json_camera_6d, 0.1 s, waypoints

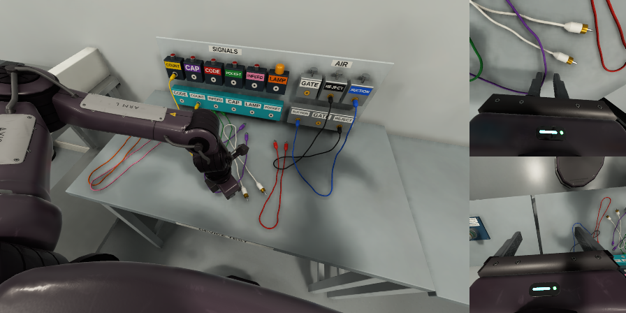R 442 34 227, 0 62 79, -97 -19 15, 110. L -19 107 622, 17 51 84, 56 65 -51, 23. Base. Head 14 52. Camera 581, 0 -61 -79
{"right": {"position": [0.442, 0.034, 0.227], "rotation": [-0.242, 0.764, -0.598, -0.970, -0.191, 0.148], "gripper": 0.110}, "left": {"position": [-0.019, 0.107, 0.622], "rotation": [0.808, -0.562, 0.178, 0.565, 0.651, -0.507], "gripper": 0.023}, "base": [0.000, 0.000, 0.000], "head": [0.244, 0.906]}

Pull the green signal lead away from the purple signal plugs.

{"right": {"position": [0.442, 0.034, 0.227], "rotation": [-0.242, 0.765, -0.597, -0.970, -0.191, 0.149], "gripper": 0.110}, "left": {"position": [-0.020, 0.102, 0.613], "rotation": [0.804, -0.570, 0.168, 0.566, 0.649, -0.509], "gripper": 0.023}, "base": [0.000, -0.001, 0.000], "head": [0.227, 0.906]}
